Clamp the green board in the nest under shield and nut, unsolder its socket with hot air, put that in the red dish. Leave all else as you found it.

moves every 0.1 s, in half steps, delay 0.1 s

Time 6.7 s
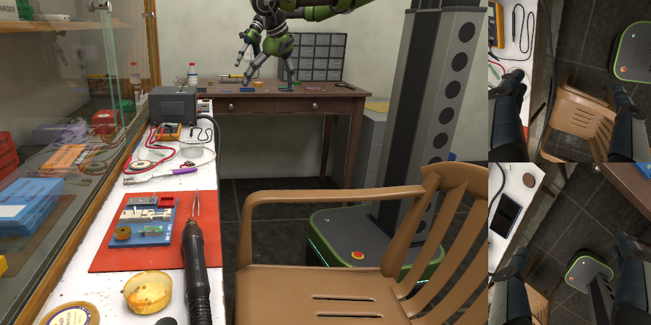C522 R509538657484599504566508575126t500425646i512574647m488574647e603472624 L522538512481597512596516522126t500575645i512426647m488426647e601464506

R503498499 L503498499
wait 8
R502498496t500501500i500499500m500499500 L502500496t500499500i500501500m500501500
R498498481500494504500t500509500i500491500m500491500 L502498481499494502500t500491500i500509500m500509500
R490498460500486509500t500512500i500488500m500488500 L503498460501486503500t500488500i500512500m500512500
R481500421499470517500t500511500i500489500m500489500 L506494419500472504500t500489500i500511500m500511500
R475500385500458524500t500510499i500490499m500490499 L509492383501460507500t500489500i500511500m500511500
R477500358499450530500t500511500i500489500m500489500 L516490354501450507500t500489500i500511500m500511500
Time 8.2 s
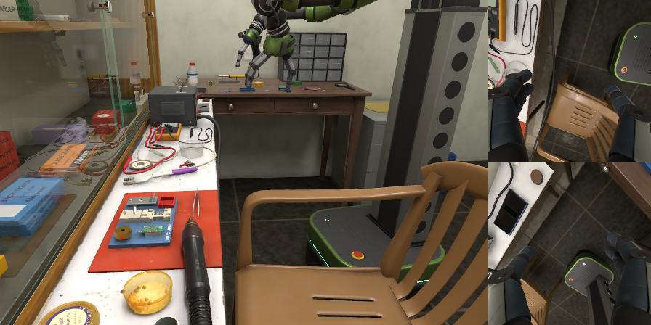C522 R507538652480598503560510579108t500437646i512562647m488562647e604473623 L522538506479597511594517529109t500564646i512438647m488438647e602465504

R485498341498446534500t500511500i500489500m500489500 L526490342501446507500t500489500i500511500m500511500
R495496337494446537500t500512500i500488500m500488500 L536488340500444509500t500489500i500511500m500511500
R507494336493446539500t500511500i500489500m500489500 L545488343500442509500t500489497i500511496m500511496
R521492338490448542500t500511500i500489500m500489500 L555486345498442508500t500489493i500511492m500511492
R534490340489450543500t500512500i500488500m500488500 L564486349498442508500t500488486i500513485m500513485
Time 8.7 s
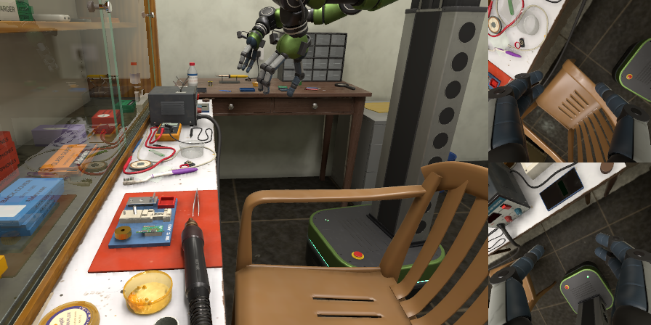C522 R503538620459591490524521595075t500453646i512545647m488545647e611473618 L527536475471596503576521562075t500547645i512455646m488455646e609467495

R551486345487452547500t500512500i500488500m500488500 L574484353498442508500t500488486i500512487m500512487
R564482351486454551500t500512500i500488500m500488500 L582484359498442508500t500489491i500511492m500511492
R582478359482458553500t500512500i500488500m500488500 L591484363498442508500t500501500i500499500m500499500
R598474373481464557500t500512500i500488500m500488500 L597482369497444507500t500494496i500504498m500504498
R618470391480472559500t500509497i500493498m500493498 L607484377499444506500t500498498i500504499m500504499
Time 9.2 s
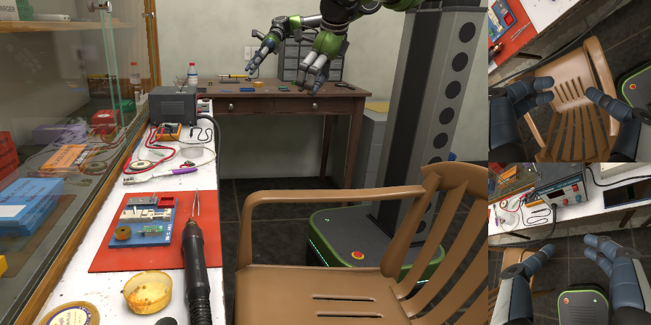C522 R513535587439572466482530594040t500471646i512528647m488528647e626473616 L542533444467594489543525587043t500531631i512471631m488471631e618469490

R632466413480478559500t500503500i500497500m500497500 L612480384497442507500t500498498i500503499m500503499
R643464442481488555500t500507498i500495499m500495499 L620480392498442508500t500498500i500501500m500501500
R644466469485496552500t500516494i500487496m500487496 L625480399497442507500t500490497i500506498m500506498
R621472491490502542500t500502500i500498500m500498500 L633478407498442505500t500497500i500502500m500502500
R586478504493504530500t500495502i500503501 L638478415498442505500t500497499i500504499m500504499
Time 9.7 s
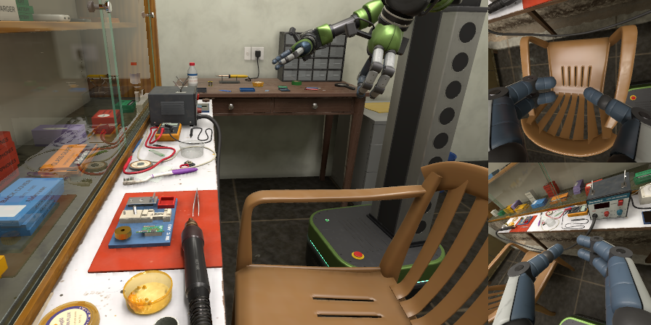C522 R539528569423538449457528586014t500485643i512517645m488517645e649468619 L565529419469592476503527596034t500526628i512475630m488475630e628470488

R547486508t500491504 L642478424497442507500t500503502i500499501m500499501
R522494506498502508500i500503501m500503501 L645478432497442507500
L649478443497442507500i500498501m500498501
L652476451497440507500
L654476462497442507500
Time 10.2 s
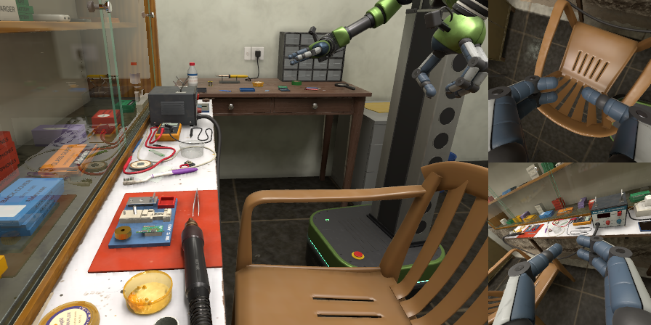C522 R550524569418526450455525586021t500480646i512519646m488519646e658464622 L595525402477590463462527589032t500525629i512476630m488476630e636472491

R501500503 L647476472497446507500
L618480483498456505500
L585486493498468504500
R499500502 L547492497
hold
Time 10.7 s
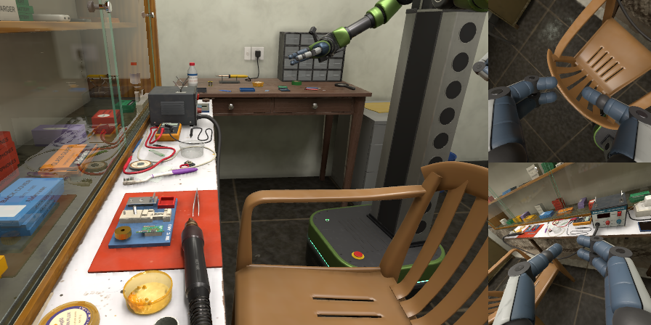C522 R550524569418526450455525586022t500480646i512519646m488519646e657464622 L623521396487588455432525569033t500526629i512476631m488476631e641473495

hold
hold
hold
hold
L499498502500498500500
hold
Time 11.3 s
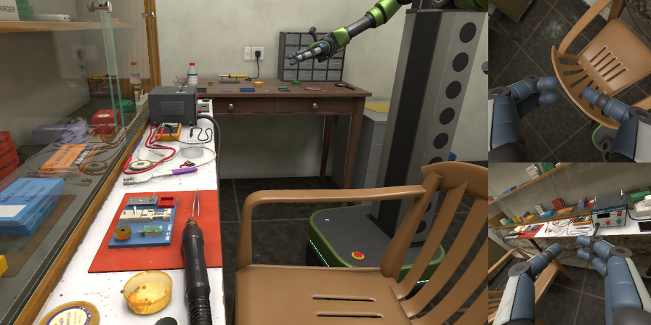C522 R550524569418526450455525586022t500480646i512519646m488519646e657464622 L625520396489588455430525567033t500526629i512476631m488476631e641473495

R501500503
hold
L502498501
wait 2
B502501498
B509505493
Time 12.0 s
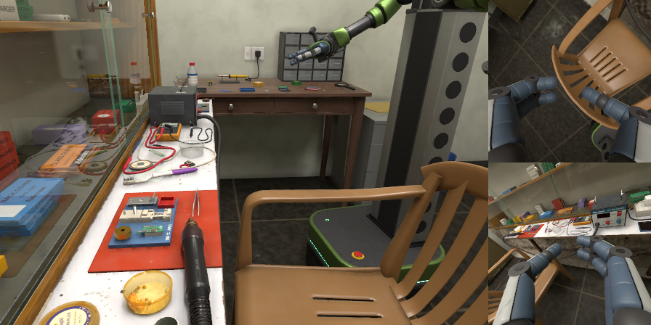C522 R550525569418526450455525586022t500480646i512519646m488519646e657464622 L625520396489588455430525566033t500526629i512476631m488476631e641473495

B518510485
B529515476
B538519469
B546523463
B552526457
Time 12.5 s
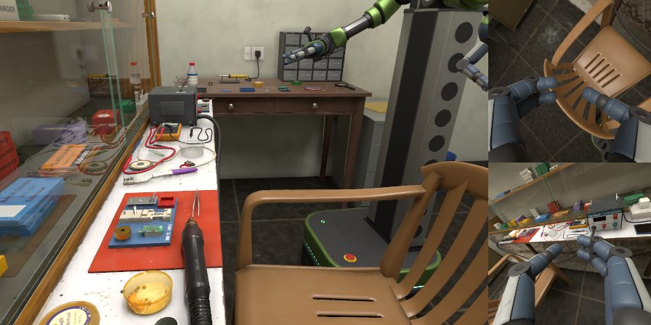C522 R542524569414526455461525589022t500480646i512519646m488519646e651464613 L606519390486588455434525571033t500526629i512476631m488476631e628473488

B558528452
B562530449
B563530448
R498500504 B563530448
B562529450
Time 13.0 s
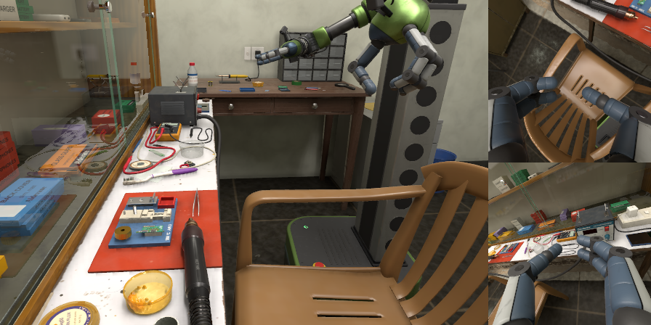C522 R517524566408526470477525594022t500480646i512519646m488519646e633464592 L549520379479588458447525581033t500526629i512476631m488476631e588473473

B559529452
B553526456
B547523461
B539520467
B530516474
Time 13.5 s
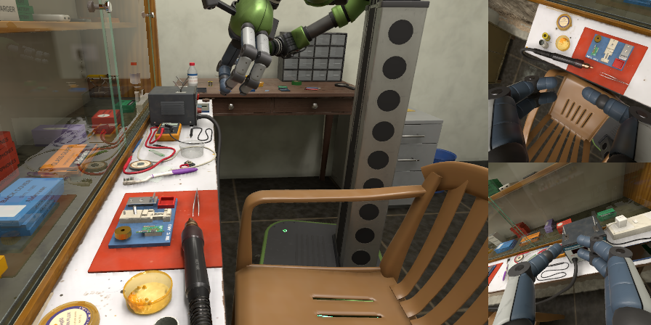C522 R491525569405526486493525597022t500480646i512519646m488519646e611464575 L493520379473589463461525589033t500526629i512476631m488476631e547473465

B520511482
B511505491
hold
hold
hold
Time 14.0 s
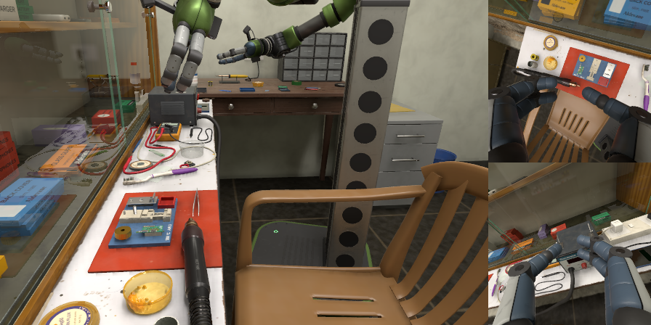C522 R484524571404526491498525597022t500480646i512519646m488519646e604464570 L474520381470589464466525591033t500526629i512476631m488476631e533473464

hold
hold
hold
hold
hold
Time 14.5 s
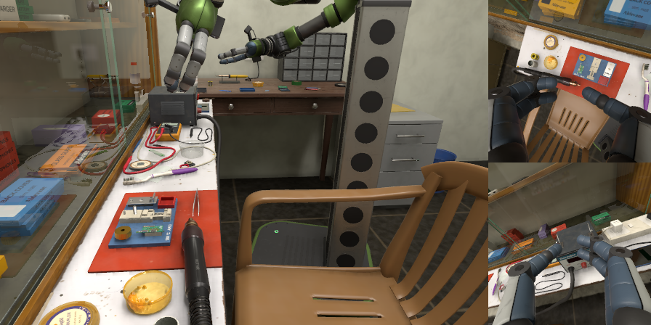C522 R484524571404526491498525597022t500480646i512519646m488519646e604464570 L475520381470588464466525591033t500526629i512476631m488476631e533473464

hold
hold
R502504501 L502502501
R502514501e500514500 L501514503e500514500
R499530502e500530500 L499530502e500530500
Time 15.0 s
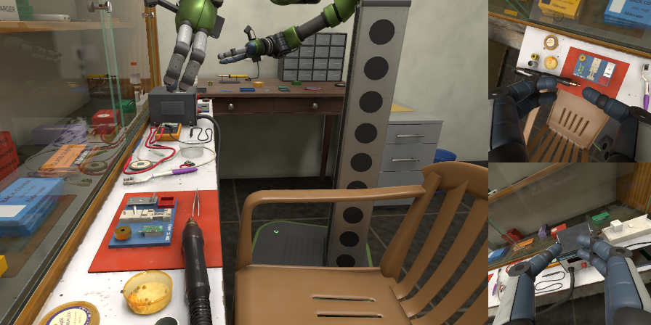C522 R484524571404526491498525597022t500480646i512519646m488519646e604464570 L475520381470588464466525591033t500526629i512476631m488476631e533473464

R499546502e500546500 L501546503e500546500
R499560502e496554500 L502558501e500552500
R502562501e495556502 L502560501e500554500
R502558501e497556501 L502558501e500554500
R502558501e498556499 L501556503e500554500
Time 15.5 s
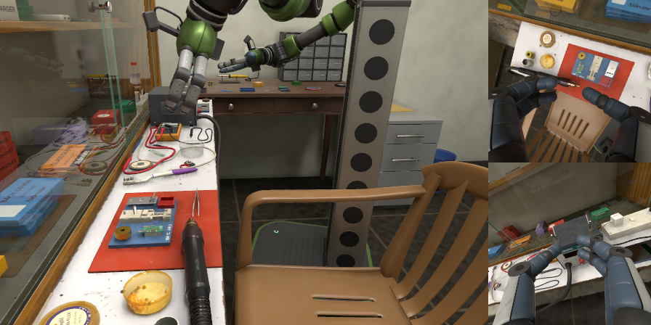C522 R484534571404526491498525597022t500480646i512519646m488519646e603472570 L475530381470588464466525591033t500526629i512476631m488476631e533481464

R501556503e500556500 L501554503e500554500
R501554503e500554500 L501554503e500554500
R501550503e500554500 L502550501e500554500
R502552501e502554501 L502552501e500554500
R502554501e500554500 L502552501e500554500
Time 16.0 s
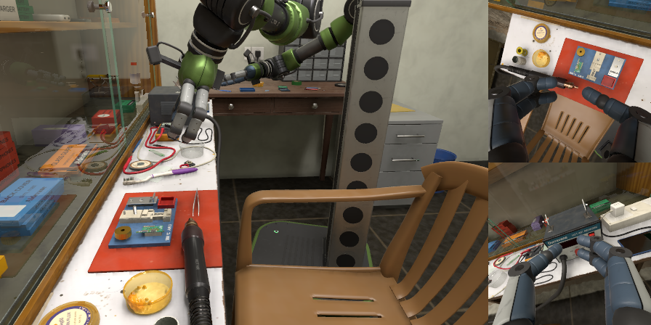C522 R484546571404526491498525597022t500480646i512519646m488519646e603484570 L475541382470588464466525591033t500526629i512476631m488476631e533492464

R502552501e500554500 L500552500e500554500
R500550500e502552501 L500548500e500554500
R499542502e505550498 L499540502e498554499
R500528500e507538499 L501526503e500542500
hold
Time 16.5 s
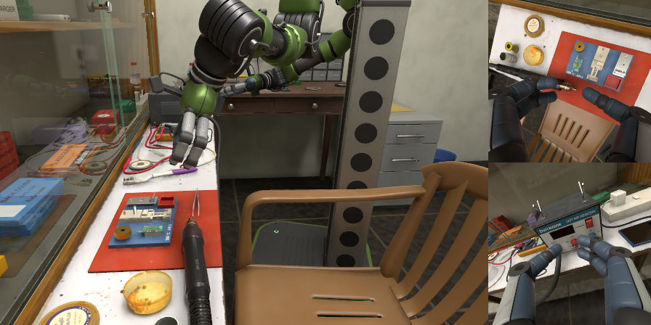C522 R484556571404526491498525597022t500480646i512519646m488519646e603495570 L475552381470588464466525591033t500526629i512476631m488476631e533503464

L502502501
hold
hold
R501502503
hold
hold
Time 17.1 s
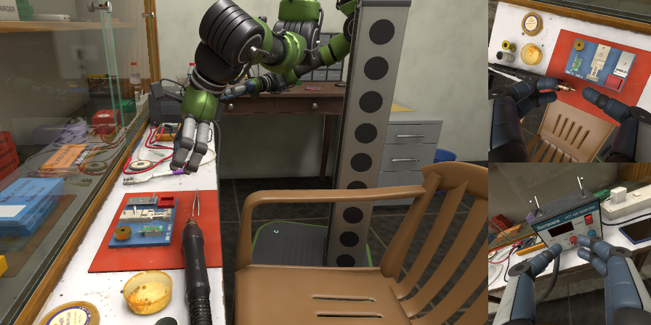C522 R484558571404526491498525597022t500480646i512519646m488519646e604497570 L475554381470588464466525591033t500526629i512476631m488476631e533506464

hold
hold
L495510496505498494500t500492500i500508500m500508500
L489524491511498485500t500488500i500512500m500512500
L478548481521496472500t500488500i500512500m500512500
L469568472531494461500t500497499i500502499m500502499
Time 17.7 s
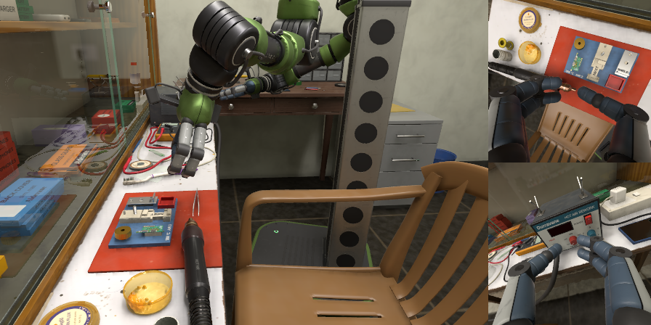C522 R484558571404526491498525597022t500480646i512519646m488519646e603497570 L474556380474591467466524591017t500517630i512483631m488483631e532506462

L464578468536492455500t500491494i500507496m500507496
L462578467536490455500t500497499i500502499m500502499
L468566474531492461500t500492496i500507498m500507498
L478550481525494470500t500503503i500498502m500498502
L488530492515496481500t500500501i500501501m500501501
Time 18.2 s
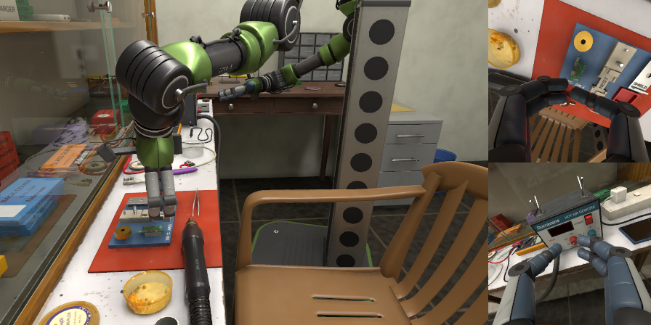C522 R484558571404526491498525597022t500480646i512519646m488519646e603497570 L467572374504599490466511593001t500508626i512491629m488491629e516496438

L496514498t500503503i500499502m500499502
Lt500499500i500502500m500502500
Lt500501501i500500501m500500501
Lt500501501
hold
hold
